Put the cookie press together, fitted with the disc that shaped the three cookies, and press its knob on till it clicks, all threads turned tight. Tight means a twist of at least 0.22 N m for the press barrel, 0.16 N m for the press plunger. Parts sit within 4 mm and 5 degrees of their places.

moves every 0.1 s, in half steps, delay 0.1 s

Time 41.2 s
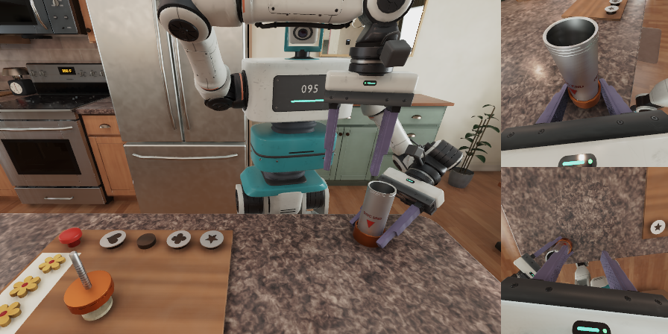C527 R544552350501600500402501520079e473485368 L567599357429560465456500590065e642590444

R386496462499408502500e404530503
R386500462500410503500e409532510
R386504462500410503500e413538514
R386508462502408501505e418542517
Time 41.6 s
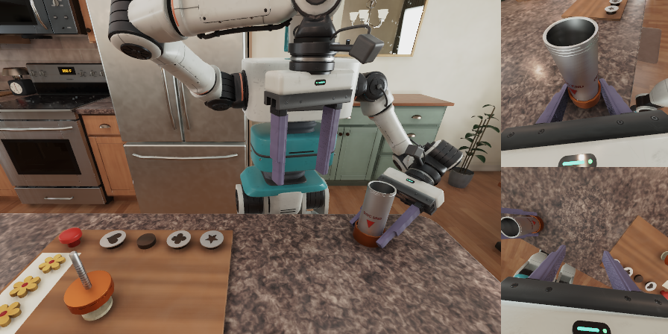C527 R518552342501600500412500452081e451492368 L567599357429560465456500590065e642590444

R386510462502408501500
R386510462499410502500
R387512461499410502500
R386512462499408502504
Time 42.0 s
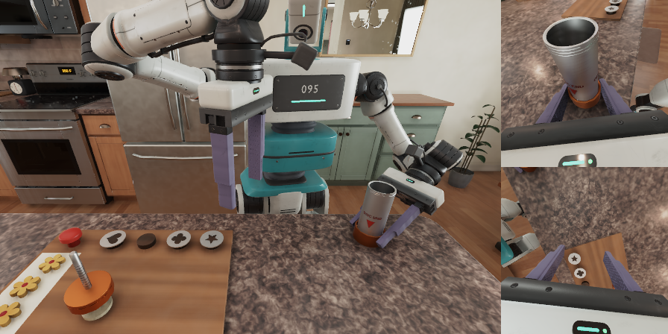C527 R493554333501600500463500407086e433502373 L567599358429560465456500590065e642590444

R389512462499408502500
R387514463500410503500e460524529
R386514462500410503500e467518527
R387514461499408502500e474518522
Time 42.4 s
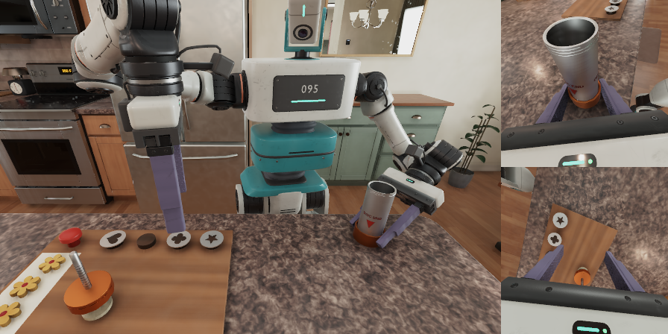C527 R467557325500600500531500405090e422510380 L567599357429560465456500590065e642590444

R389518462499408502500e479516519
R393518463499412502500
R408518467499422502500
R425520474499436502500
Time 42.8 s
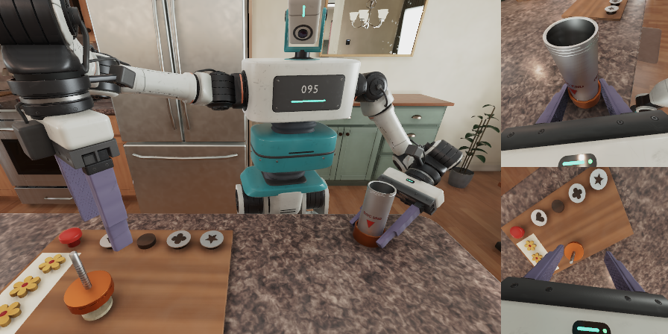C527 R443561317501600500583499445090e417514384 L567599357429560465456500590065e642590444

R451518480499454502500
R476516488499472502500
R491510495499486502500
hold
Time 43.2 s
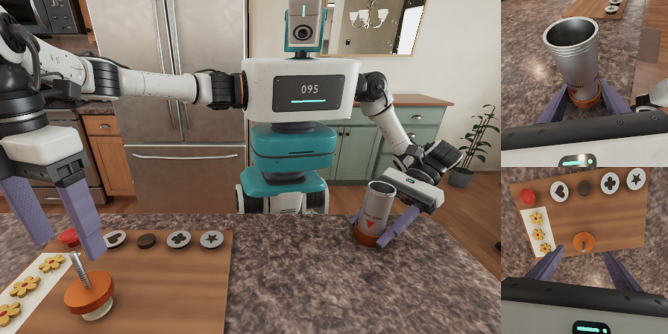C527 R433565314501600500596500472090e416516384 L567599357429560465456500590065e642590444

hold
R501500498
R501502498
R500510500
R500522500
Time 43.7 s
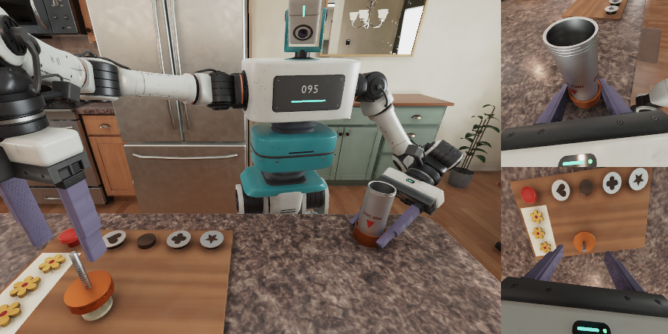C527 R433565313500600500596500473090e416516384 L567599357429560465456500590065e642590444

R500540500
R500558500
R500574500
R500582500
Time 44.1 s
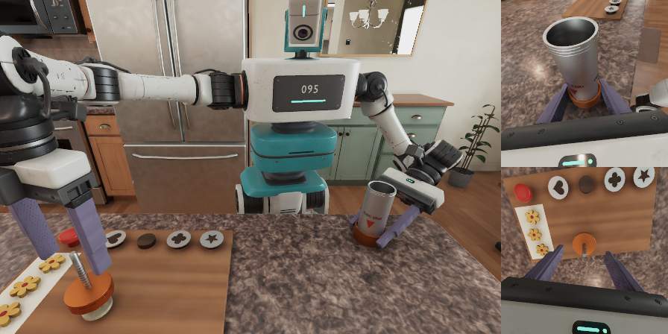C527 R433574314500600500596500473090e415519385 L567599357429560465456500590065e642590444

R500572500
R500554500500500500466
R500538500
R500524500500500500460
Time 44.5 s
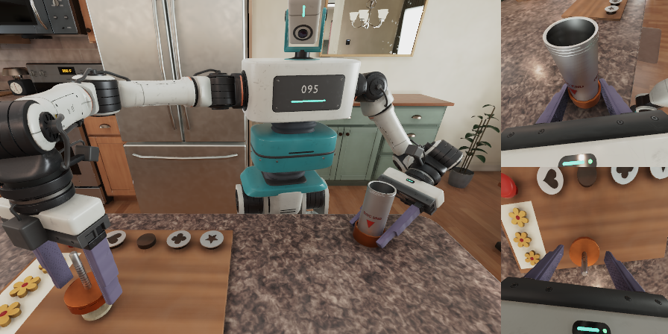C527 R433589314500600500596500473090e414524386 L567599357429560465456500590065e642590444

R500512500500500500460
R500504500500500500460
R500500500500500500460
R502498501500500500490
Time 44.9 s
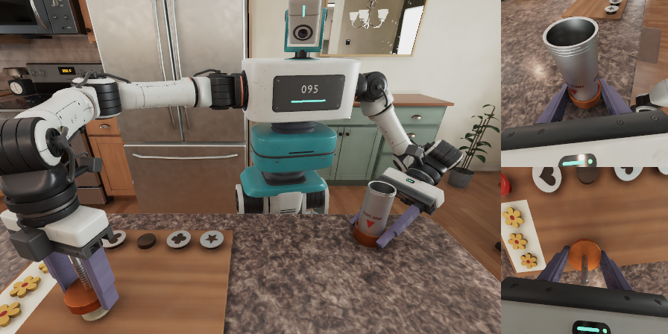C527 R433593314500600500596500473065e414525386 L567599357429560465456500590065e642590444

R502498501500500500490
R500498500498500499490
R501488498
R509476502500500500500
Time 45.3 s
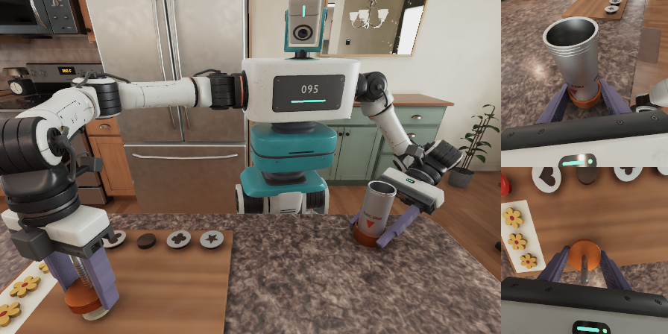C527 R433593314500600500596500473065e413525386 L567599357429560465456500590065e642590444

R529464509e502482501
R551456517500496500500
R576454527500488500500
R595456533500480500500
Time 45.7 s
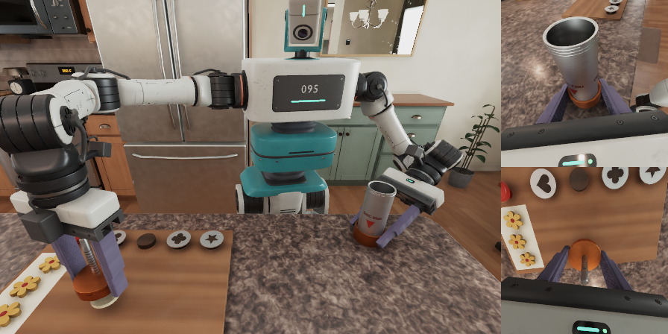C527 R440585316500600500597500474065e414522386 L567599357429560465456500590065e642590444

R604458535502474501500
R607460534503472500500
R608464536501472498500e529476472
R608466536501472498500e533474470
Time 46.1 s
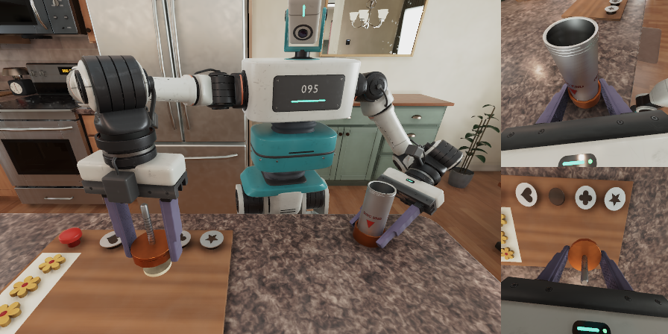C527 R462576323499600500600501492065e417519382 L567599357429560465456500590065e642590444

R608468536501472498500e539478465
R608468536501470498500e546476463
R608468536501470498500e552476463
R610468537501472498500e560474462
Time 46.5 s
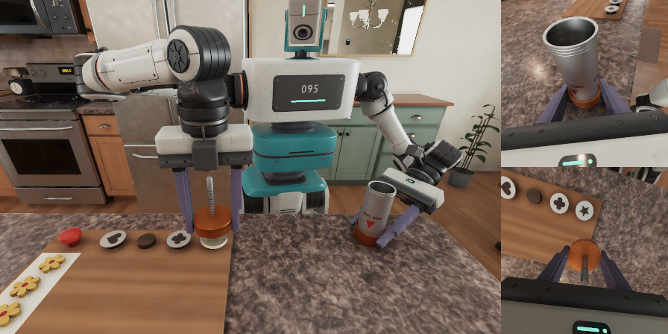C527 R486569331499600500599501514065e426513375 L567599357429560465456500590065e642590444

R610470537500472500500e568472463
R608472536498470499500e573474465
R610472537501470498500e579476467
R610472537501472498500e586476472
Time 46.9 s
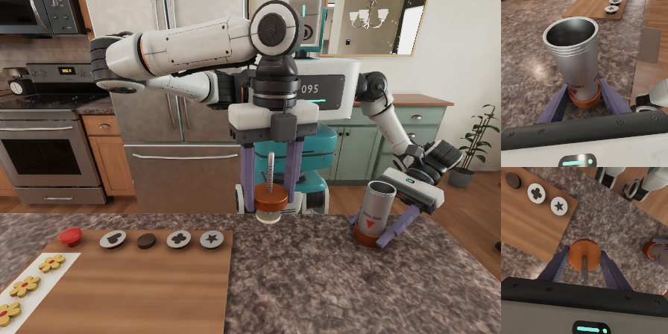C527 R510562339499600500593501536065e441507366 L567599357429560465456500590065e642590444

R611474535498472499500e592476477
R610476534498472499500e595480483
R610476537501472498500e597480490
R610480537501472498500e601482498
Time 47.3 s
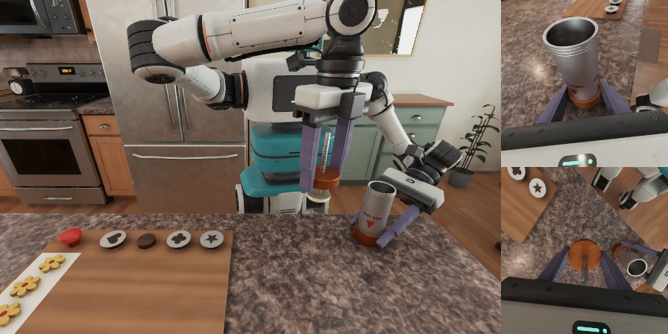C527 R538556348499600500582501558065e468500360 L567599357429560465456500590065e642590444

R610482537500472497500
R607488534498472499500
R592498530498476499500
R573508525500480497500
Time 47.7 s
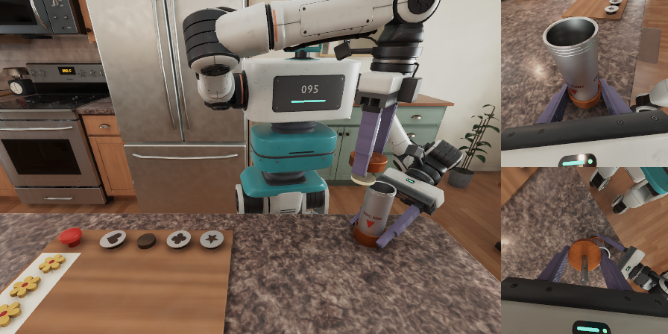C527 R559553355499600500569500572065e486499361 L567599357429560465456500590065e642590444

R543518515500486497500
R516520506500492500500
R503514500500496500500
hold
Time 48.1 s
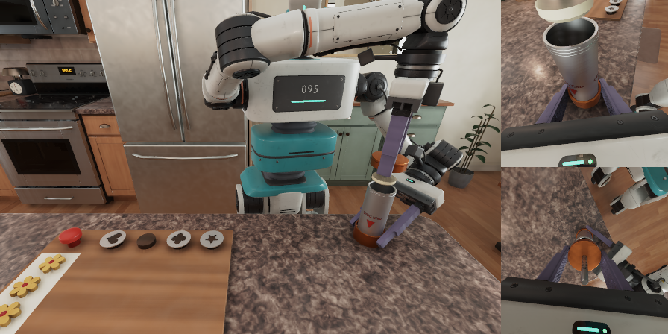C527 R570556359500600500560500580065e496501363 L567599357429560465456500590065e642590444

hold
hold
hold
R500510500
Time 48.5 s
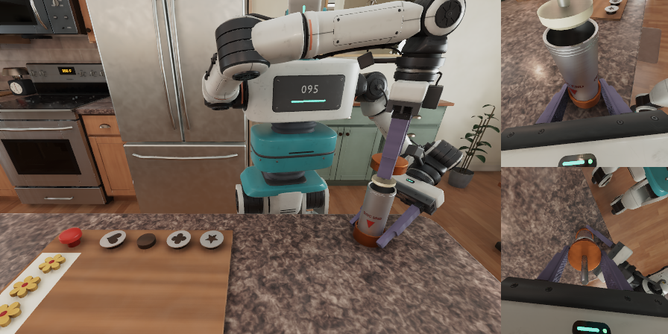C527 R570557359500600500560500580065e496501363 L567599357429560465456500590065e642590444

R501522498
R501536498
R500544500
R500542500
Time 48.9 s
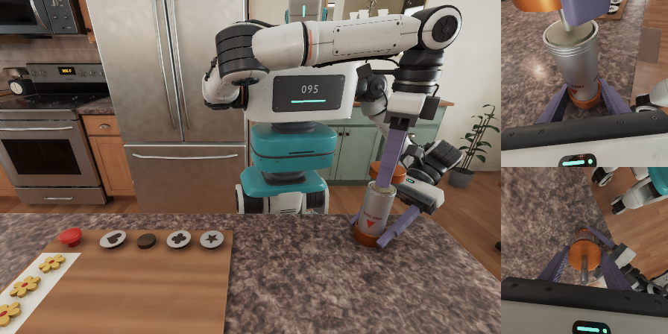C527 R570563359500600500560500580065e496503362 L567599357429560465456500590065e642590444

R500532500
R500526500
R498518499500506500500
R497510500500532500500
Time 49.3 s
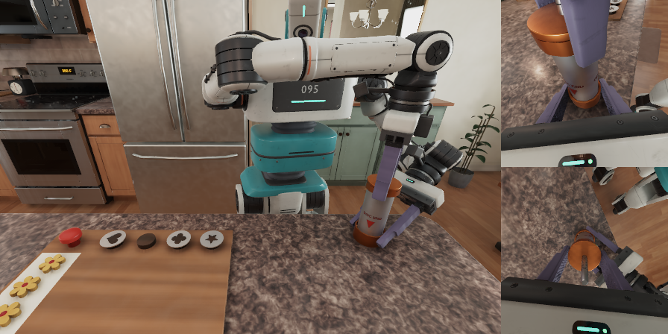C527 R570570359500600500560500580065e495507360 L567599357429560465456500590065e642590444

R498504499500562500500e497486503
R498504499500588500500
R498504499500606500500
R498504499500612500500
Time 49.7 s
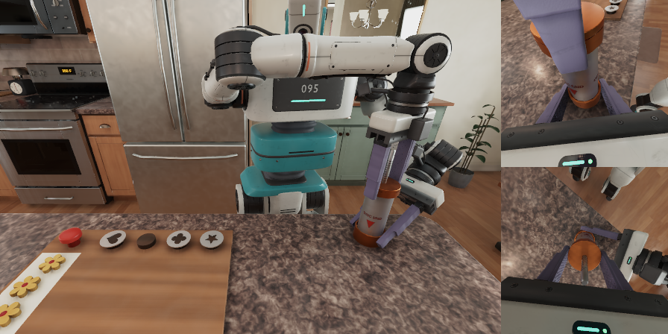C527 R570570359500600500592500539065e495505361 L567599357429561464456500590065e642590444

R498504499500614500500
R498504499500616500500e498476509
R498504499500614500500
R498504499500614500500
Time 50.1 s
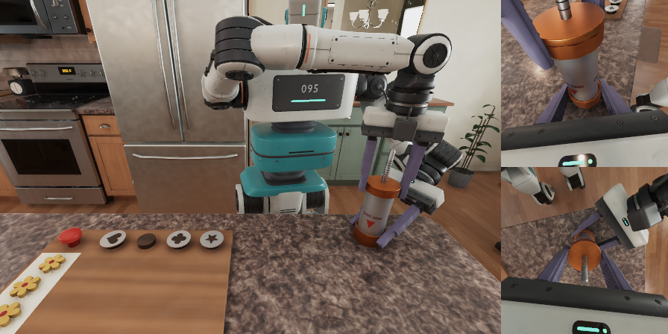C527 R570570359500600500589500455065e495501362 L567599357429561465456500590065e642590444

R497504500500614500500
R497504500500614500500e500474513
R497504500500614500500
R499504502500614500500
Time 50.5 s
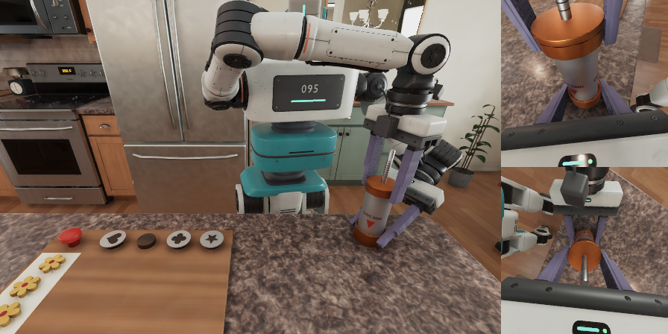C527 R569570359500600500523500403065e495496364 L567599357429561465456500590065e642590444

R500504500499614502500
R500502500499614502500
R500502500500614500500e508468522
R498502499500614500500
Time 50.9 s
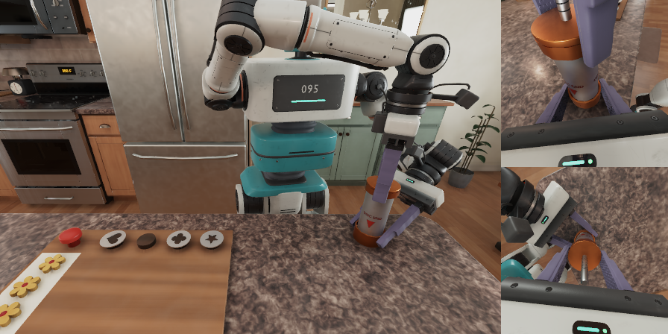C527 R570570359500600500441500419065e496491368 L567599357429561464456500590065e642590444

R500502500499614502500
R500502500499614502500
R500502500500614500500
R500502500500614500500e516470531
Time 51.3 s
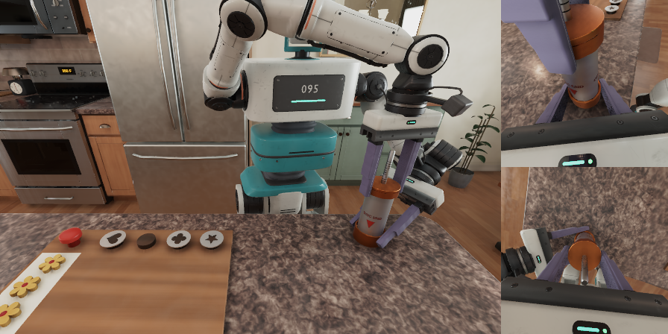C527 R570571359500600500400500494065e498484373 L567599357429561464456500590065e642590444

R500502500500612500500
R500502500499612502500
R500502500500610500513e513486519
R500502500500596500500
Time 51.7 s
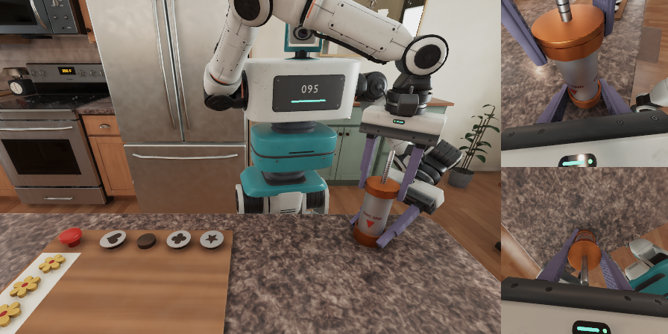C527 R570571359500600500430500572065e502478380 L567599357429561464456501590065e642590444

R500502500500576500500
R500502500500544500500
R501500498500514500500
hold
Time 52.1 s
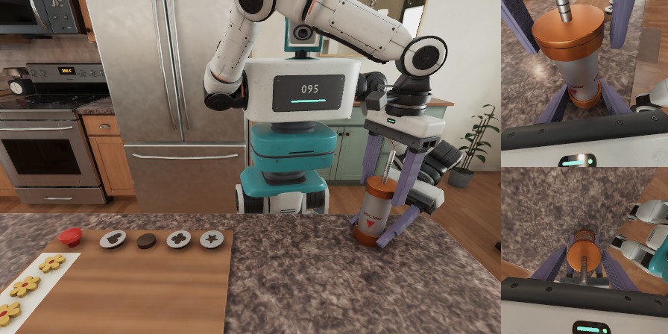C527 R570571359500600500470500596078e504476383 L567599357429560465456500590065e642590444

hold
hold
hold
R500500500500470500500
R499502502500438500500
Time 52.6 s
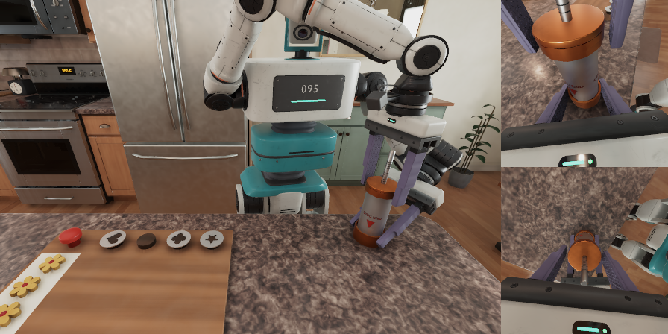C527 R570571359500600500467500594078e504476383 L567599357429560465456500590065e642590444

R497502500500416500500
R498500499500402500500
R500498500500396500500
R500500500500396500500
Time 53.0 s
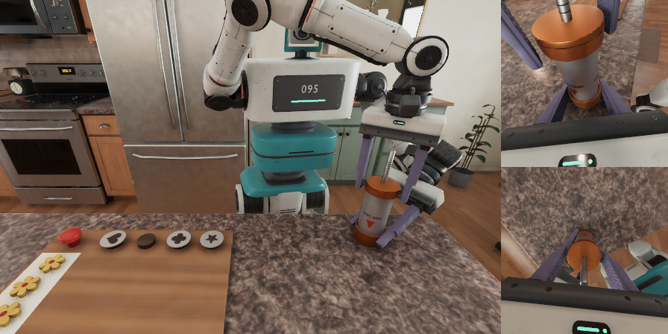C527 R570571359500600500415500553078e501480377 L567599357429560465456500590065e642590444

R498500499500394500500
R500500497498394499500
R500500500498396499500
R500502500500394500500
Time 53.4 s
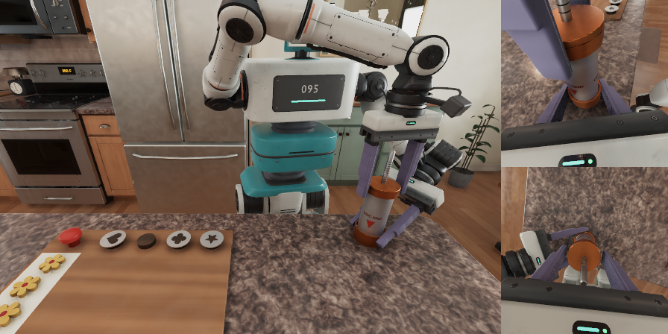C527 R570571359500600500403500476078e497486371 L567599357429560465456500590065e642590444

R500500500500394500500
R500500500500396500500
R500500500500394500500e497520487
R500500500500394500500
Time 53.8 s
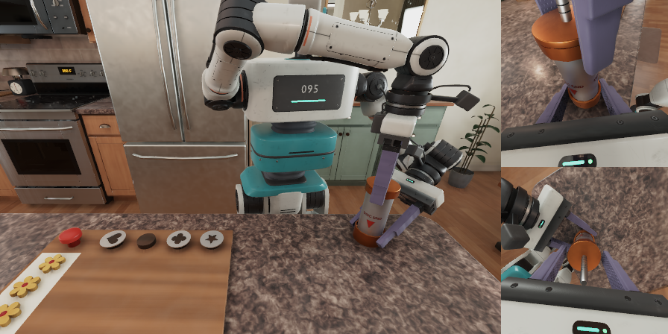C527 R569571359500600500451500413078e495492367 L567599357429560465456500590065e642590444

R500500500500394500500
R500500500500394500500
R500502500500396500500
R500502500500396500500
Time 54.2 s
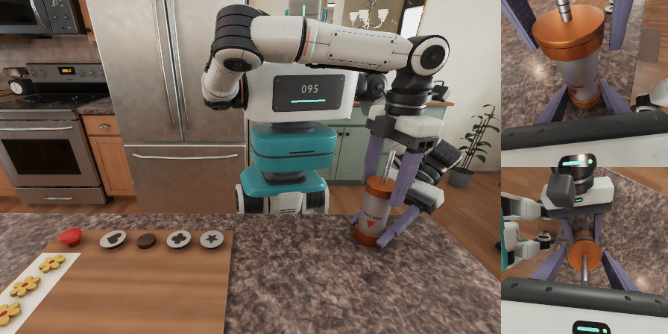C527 R569571359500600500530500404078e495497364 L567599357429560465456500590065e642590444

R500500500500394500500e501516493
R500500500500396500482
R500500500500410500500
R500500500500430500500
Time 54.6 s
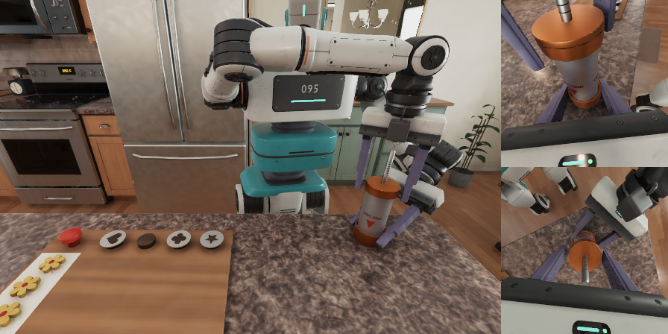C527 R569571359500600500589500453077e494502362 L567599357429560465456500590065e642590444

R500500500499460502500
R500500500499492502500
R500500500500530500500
R500500500500562500493 L500500500
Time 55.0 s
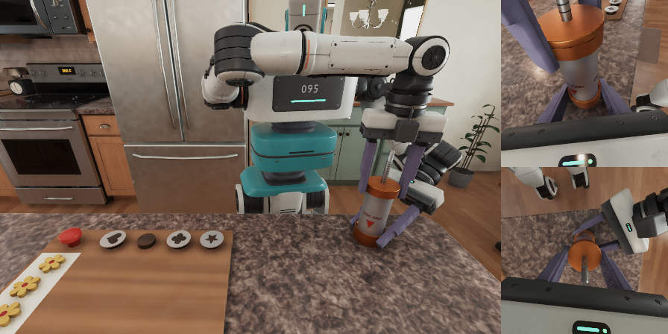C527 R570571359500600500596500473065e494503361 L567599358428560464456500590065e642590444

R500500500500590500504
R500500500500606500500e502476510
R500500500500612500500
R500500500500614500500
